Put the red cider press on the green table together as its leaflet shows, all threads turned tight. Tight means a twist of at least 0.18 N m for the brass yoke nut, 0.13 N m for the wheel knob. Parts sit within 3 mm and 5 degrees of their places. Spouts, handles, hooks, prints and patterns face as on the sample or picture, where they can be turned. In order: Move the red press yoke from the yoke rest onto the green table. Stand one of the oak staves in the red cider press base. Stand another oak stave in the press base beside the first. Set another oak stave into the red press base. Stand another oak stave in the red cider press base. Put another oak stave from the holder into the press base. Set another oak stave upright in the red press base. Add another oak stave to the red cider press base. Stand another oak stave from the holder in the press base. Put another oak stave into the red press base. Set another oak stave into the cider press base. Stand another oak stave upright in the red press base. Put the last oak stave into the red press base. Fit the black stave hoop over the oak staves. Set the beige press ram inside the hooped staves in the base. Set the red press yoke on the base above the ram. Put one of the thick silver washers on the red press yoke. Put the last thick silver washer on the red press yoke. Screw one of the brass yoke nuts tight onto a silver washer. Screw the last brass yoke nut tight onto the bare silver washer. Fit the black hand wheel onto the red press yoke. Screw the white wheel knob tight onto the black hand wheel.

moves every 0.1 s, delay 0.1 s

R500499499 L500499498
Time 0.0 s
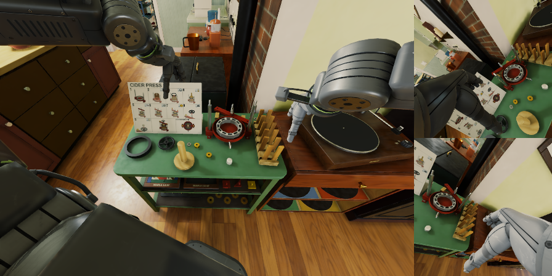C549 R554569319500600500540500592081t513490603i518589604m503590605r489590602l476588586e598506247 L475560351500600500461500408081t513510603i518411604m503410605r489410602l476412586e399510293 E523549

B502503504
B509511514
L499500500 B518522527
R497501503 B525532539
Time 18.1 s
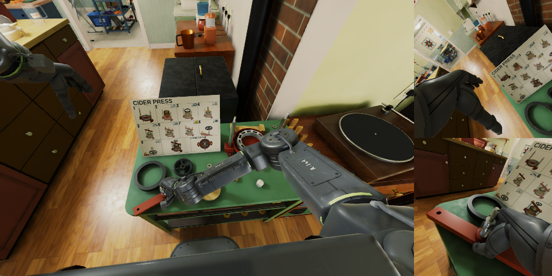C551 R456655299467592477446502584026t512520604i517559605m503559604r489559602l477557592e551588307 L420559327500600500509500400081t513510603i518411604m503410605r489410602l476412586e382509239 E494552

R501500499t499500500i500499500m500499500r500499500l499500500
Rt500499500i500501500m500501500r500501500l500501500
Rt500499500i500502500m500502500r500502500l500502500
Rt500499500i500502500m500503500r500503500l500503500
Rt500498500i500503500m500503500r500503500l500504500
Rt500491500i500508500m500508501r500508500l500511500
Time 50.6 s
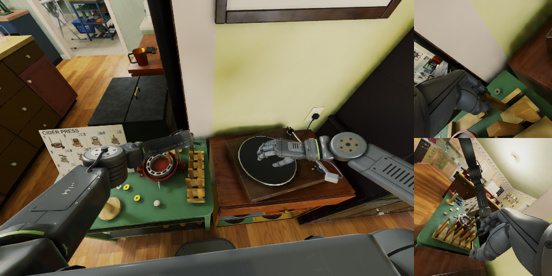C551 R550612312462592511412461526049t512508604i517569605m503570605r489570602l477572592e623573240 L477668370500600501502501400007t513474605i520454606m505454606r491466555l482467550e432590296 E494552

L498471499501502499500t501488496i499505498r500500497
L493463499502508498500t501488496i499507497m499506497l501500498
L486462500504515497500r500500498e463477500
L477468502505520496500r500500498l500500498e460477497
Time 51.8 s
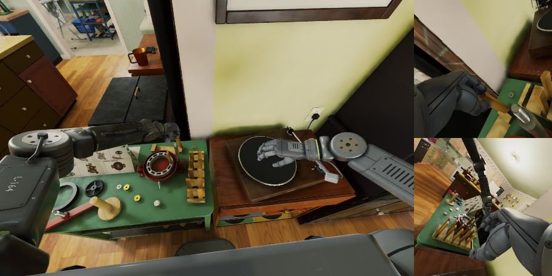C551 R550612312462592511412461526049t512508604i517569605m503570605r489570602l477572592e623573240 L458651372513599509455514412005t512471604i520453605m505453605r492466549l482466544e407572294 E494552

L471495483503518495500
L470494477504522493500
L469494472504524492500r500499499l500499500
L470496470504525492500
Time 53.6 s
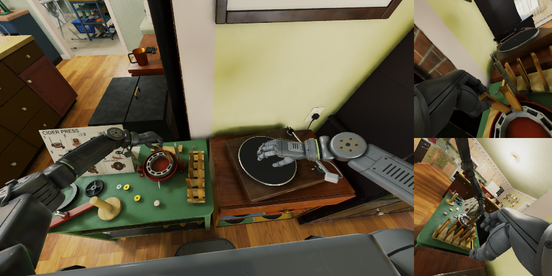C551 R550612312462592511412461526049t512508604i517569605m503570605r489570602l477572592e623573240 L440653357532595506423530443005t512471604i520453605m505453606r492464547l481465543e396590276 E494552

L500506499
L500505499
L498503500
L495501500
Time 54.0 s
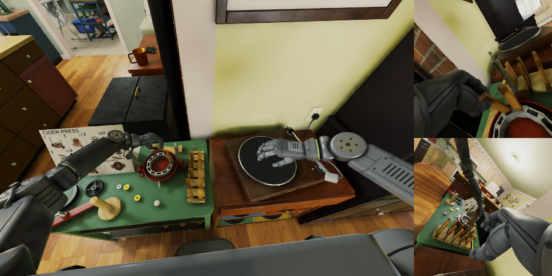C551 R550612312462592511412461526049t512508604i517569605m503570605r489570602l477572592e623573240 L440655357533594508424531443005t512471604i520453605m505453606r492464547l481465543e397592275 E494552

L493501500
L495500500500500501500
L502499500499500506500
L510498501498500512500e496484510
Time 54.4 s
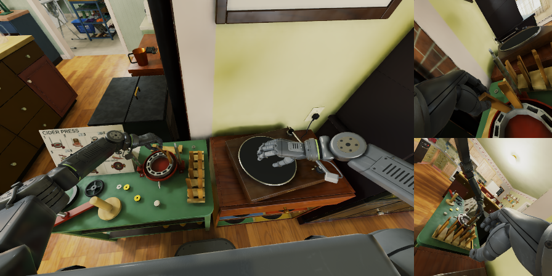C551 R550612312462592511412461526049t512508604i517569605m503570605r489570602l477572592e623573240 L438656357533594508424531443005t512471604i520453605m505453606r492464547l481465543e397592276 E494552

L517497501497500517500
L520497502497500518500
L519498502497500518500
L517499502498500516500
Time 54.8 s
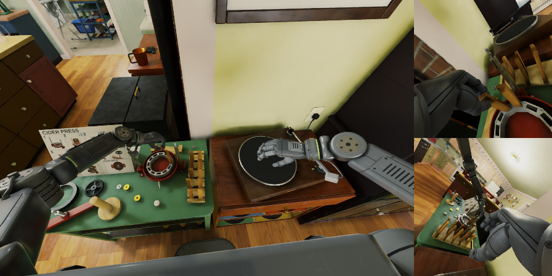C551 R550612312463592511412461526049t512508604i517569605m503570605r489570602l477572592e623573240 L442655358517598505420517442005t512471604i520453605m505453606r492464547l481465543e396586279 E494552

L512500501499500511500
L507501499
L503509498
L502517498
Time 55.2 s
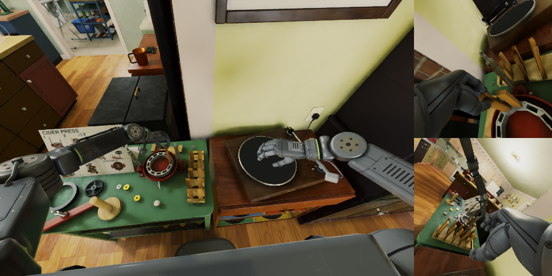C551 R550612312462592511412461526049t512508604i517569605m503570605r489570602l477572592e623573240 L446656359503600504419505442005t512471604i520453605m505453606r492464547l481465543e398581284 E494552

L501516498
hold
L500503499
Lt502489497m499507497
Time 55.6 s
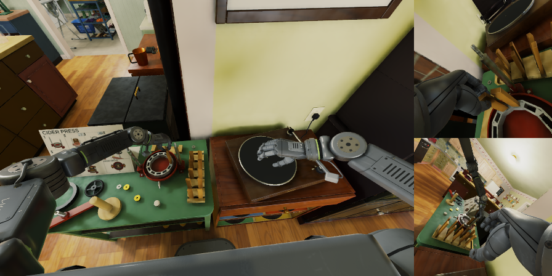C551 R550612312462592511412461526049t512508604i517569605m503570605r489570602l477572592e623573240 L447660358503600503419504442005t512471604i520453605m505453606r492464547l481465543e400584284 E494552

hold
hold
L500500499t501494498i499503499m500503498
Lt500499500i500499500m501499500
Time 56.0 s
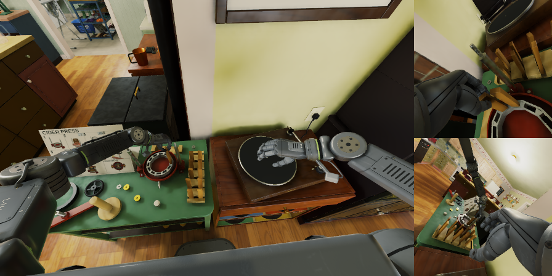C551 R550612312462592511412461526049t512508604i517569605m503570605r489570602l477572592e623573240 L447661358503600504419504442005t513472604i520453605m505454605r492464547l481465543e400584284 E494552

Lt500501500m501498500
Lt500501500i500498500m500498500
Lt500502500i500498500m500498500
Lt500503500i500497500m500497500
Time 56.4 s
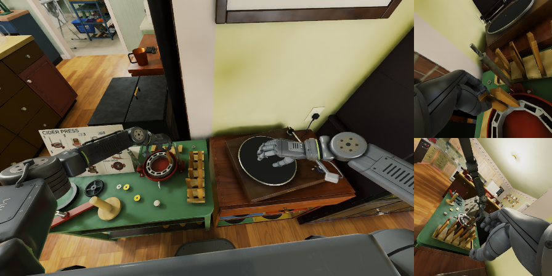C551 R550612312462592511412461526049t512508604i517569605m503569605r489570602l477572592e623573240 L447661358503600504419504442009t513473605i520452606m505452606r492464547l481465543e400584284 E494552

Lt500505500i500493500m500493500r500500501l501502502
Lt500503500r500502505l500501502
Lr500501504l500502504
hold
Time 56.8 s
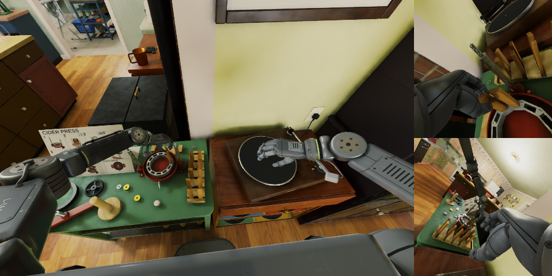C551 R550612312462592511412461526049t512508604i517569605m503570605r489570602l477572592e623573240 L447661358503600504419504442019t512477605i520446605m505446605r492465549l482466544e400584284 E494552

Lr500500502
L499492499l501500501
L499479499500499500500r500500502l501500501
L505467501500495500500t500502500i500498500m500498500r500500502l501500501e489475504
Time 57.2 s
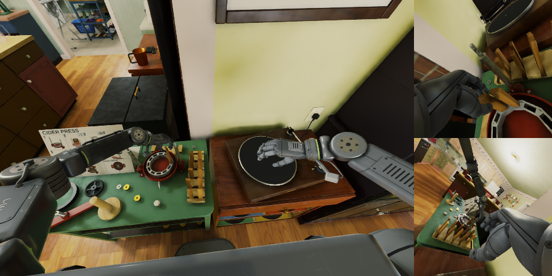C551 R550612312462592511412461526049t512508604i517569605m503570605r489570602l477572592e623573240 L447660358503600504419504442020t512477605i520444606m505444606r492465552l482467547e400584284 E494552

L514459505499488500500l500500501
L527463511499482500500l500500501
L539473517499478500500r500500501l500500502
L549484518499477500500
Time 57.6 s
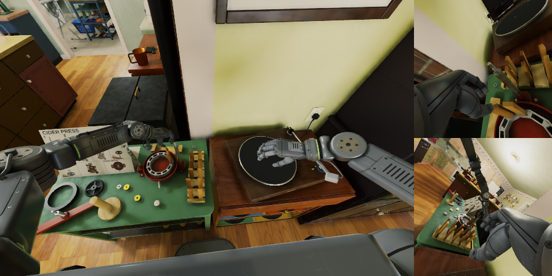C551 R550612312463592511412461526049t512508604i517569605m503570605r489570602l477572592e623573240 L451649360502600503425504434024t512479605i520442606m505442606r492465554l482467548e398575287 E494552

L555491515499476500500r500501501
L557495505499476500500
L557495494500476499500
L554500484500476499500
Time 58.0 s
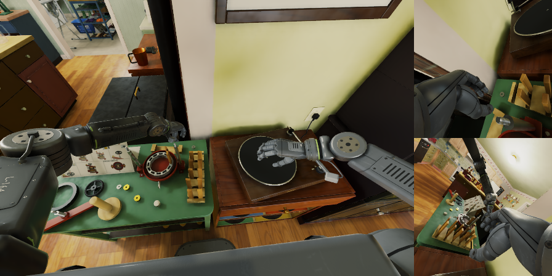C551 R550612312462592511412461526049t512508604i517569605m503570605r489570602l477572592e623573239 L468645365500600502445501417024t512479604i520442606m505442606r492466555l482467550e407571295 E494552

L550508479500476499500
L541519479500477499500
L530530483500478499500e532529500
L518533489500482500500
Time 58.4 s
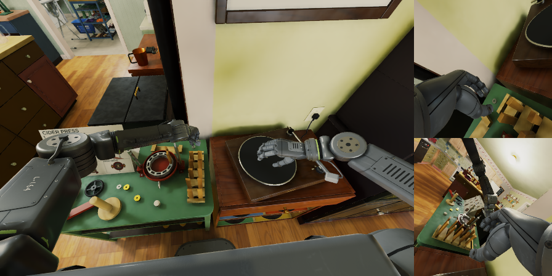C551 R550612312462592511412461526049t512508604i517569605m503570605r489570602l477572592e623573240 L485648359500600501469501405024t512479604i520442606m505442606r492466555l482467550e417579297 E494552

L508530494500486500500
L503522497500491500500
hold
hold
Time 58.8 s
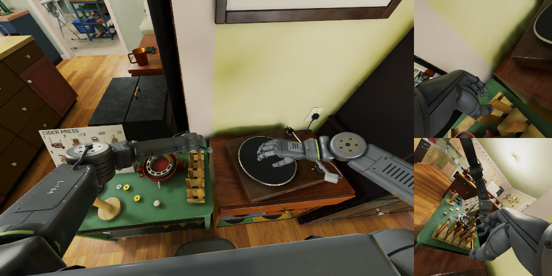C551 R550612312462592511412461526049t512508604i517569605m503570605r489570602l477572592e623573240 L489657357501600501485501401024t512479604i520442606m505442606r492466555l482467550e425586296 E494552

hold
hold
L498509500500499500500
L497519501t500497500i500504500m500504500
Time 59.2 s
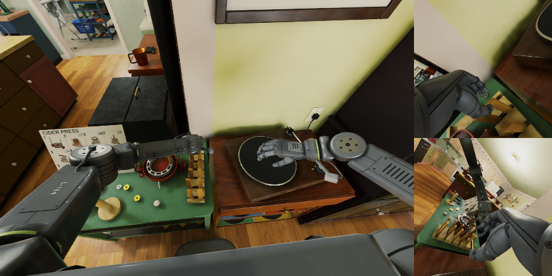C551 R550612312462592511412461526049t512508604i517569605m503570605r489570602l477572592e623573240 L489659357501600501488501401024t512479604i520442606m505442606r492466555l482467550e426587296 E494552

L497526501t500495500i500506500m500506500
L497526500500499501500t500495500i500506500
L498518500t500495500i500506500m500506500
L499509499500500500500t500496500i500506500m500506500
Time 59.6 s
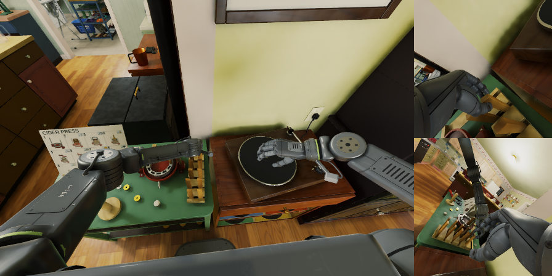C551 R550612312462592511412461526049t512508604i517569605m503570605r489570602l477572592e623573240 L489667357500600500489500401014t512475605i520448606m505448606r492466555l482467550e429591294 E494552

Lt500496500i500506500m500506500
Lt500495500i500507500m500506500
Lt500499499i500504499m500502499
Lt501493498i499503498m500503498l500500499
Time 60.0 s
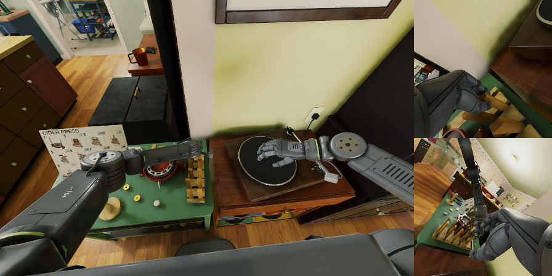C551 R550612312462592511412461526049t512508604i517569605m503570605r489570602l477572592e623573240 L489669358500600500489500401007t512473605i521453607m505453606r492466555l482467550e430592294 E494552

L499492499t501488496i498504497m500504497r500500498l500500498
L499477500t501485495i498504497m500505497e492487506
L493467510498502501500i499505497r500500497l501500498e491478511
L482467528495505504500i499507498m499506498l501499498e499471515
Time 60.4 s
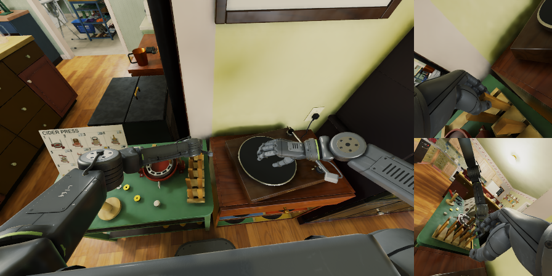C551 R550612312462592511412461526049t512508604i517569605m503570605r489570602l477572592e623573240 L488665358500600500489500401005t513471604i520453606m506453605r492466554l482467548e429591294 E494552

L471472544493509505500t501488496m499507497r500500498
L463478554492511506500r500500498l500500498
L456481550492511506500
L446482536492511507500r500500498l500500498
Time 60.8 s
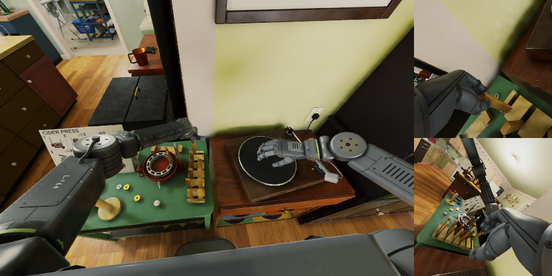C551 R550612312462592511412461526049t512508604i517569605m503570605r489570602l477572592e623573240 L479657372493599492480491402005t513471604i520453606m506453606r492466551l482466546e430582299 E494552

L439482515492512507500
L436485492492512507500r500500498l500499498
L438487477493512507500e449486490
L443492470494511507500e449487487
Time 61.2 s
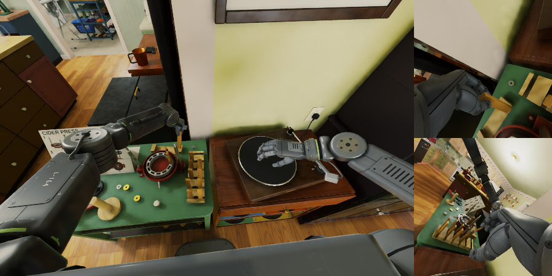C551 R550612312462592511412461526049t512508604i517569605m503570605r489570602l477572592e623573239 L462652377485598485470481406005t513471604i520453606m506453606r492466549l482466544e427578300 E494552

L456499472495509506500r500499499l500499499
L474509480496506504500
L489513488
hold
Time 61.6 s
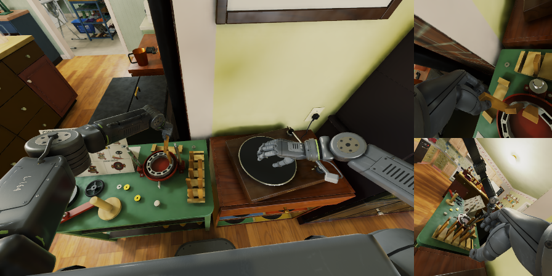C551 R550612312462592511412461526049t512508604i517569605m503570605r489570602l477572592e623573240 L447652369477595482461473412005t513471604i520453606m506453606r492466548l482465543e413575297 E494552

Lt502488496r499499499
hold
L499500498
hold
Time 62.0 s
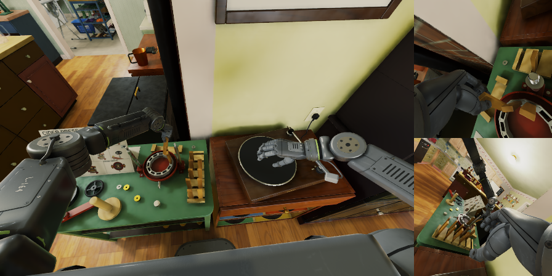C551 R550612312462592511412461526049t512508604i517569605m503570605r489570602l477572592e623573239 L446654368476595481461472412005t513471604i520453606m506453606r491465547l482465543e413576296 E494552

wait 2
L500499499503501501500
L500500498505501502500
L500502498505501502500
L500505498
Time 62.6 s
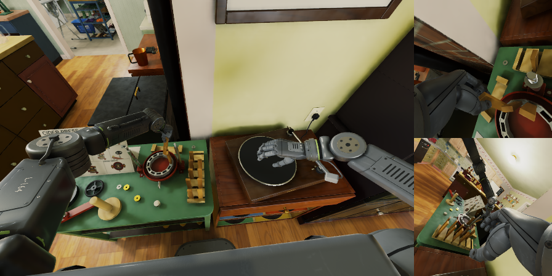C551 R550612312462592511412461526049t512508604i517569605m503570605r489570602l477572592e623573239 L446654368475595483461474412005t513471604i520453606m506453606r491465547l482465543e412576296 E494552

L500506498
L500505499
L501503499
L503501500
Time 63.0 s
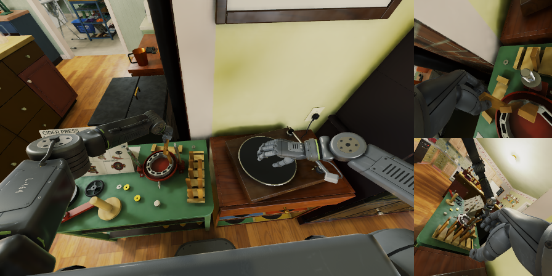C551 R550612312462592511412461526049t512508604i517569605m503570605r489570602l477572592e623573240 L446656368474595486461476411005t513471604i520453606m506453606r491465547l482465543e413577295 E494552

L505501501
L504500500501500499500
L498499497504500495500
L491498492508500490500
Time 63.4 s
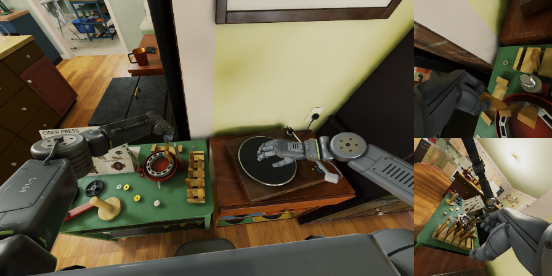C551 R550612312462592511412461526049t512508604i517569605m503570605r489570602l477572592e623573240 L448656369474596486461476411005t513471604i520453606m506453606r491465547l482465543e414578296 E494552

L486497488511500487500
L483497486512500485500
L484498485512500486500
L486499487510500487500
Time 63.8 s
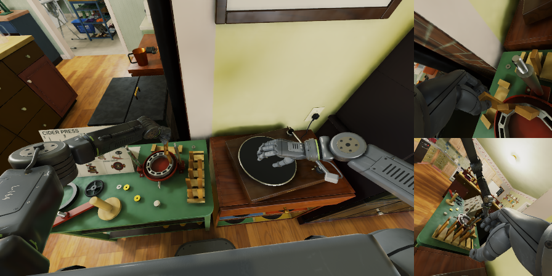C551 R550612312462592511412461526049t512508604i517569605m503570605r489570602l477572592e623573239 L445656366486599496458490410005t513471604i520453606m506453606r491465547l482465543e404579290 E494552

L490500490507500491500
L494502494i498508497r500499500
L496510497
L497517498
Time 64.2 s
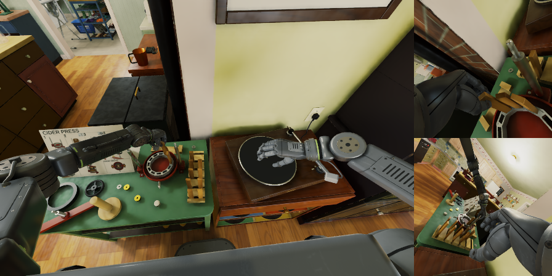C551 R550612312462592511412461526049t512508604i517569605m503570605r489570602l477572592e623573240 L441656364497600505458503409005t513471604i520453606m506453606r491465547l482465543e397580283 E494552

L498516498
hold
L499503499
hold
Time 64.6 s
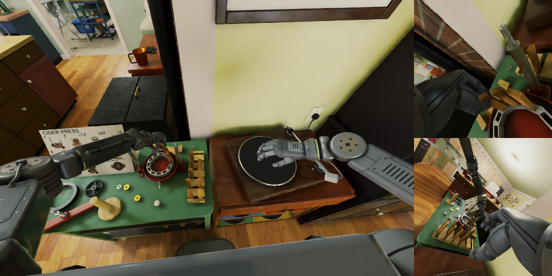C551 R550612312462592511412461526049t512508604i517569605m503570605r489570602l477572592e623573240 L441661363498600505458504409005t513471604i520453606m506453606r491464547l482465543e398583283 E494552

hold
hold
L500500499t500494499i499504499m499503499
Lt500499500i500501500m500501500
L500500499t500501500i500499500m500499500
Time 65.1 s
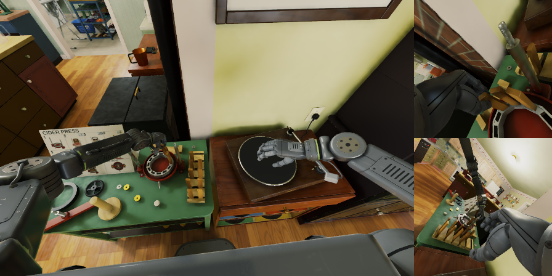C551 R550612312462592511412461526049t512508604i517569605m503570605r489570602l477572592e623573240 L441661364498600505458504409006t513472605i520453606m505453606r491464547l482465543e398583283 E494552

L500500499t500501500i500498500m500498500
Lt500502499i500497499m500497499
Lt500502500i500497500m500497500
Lt500506500i500492500m500493500r500500501l500502502
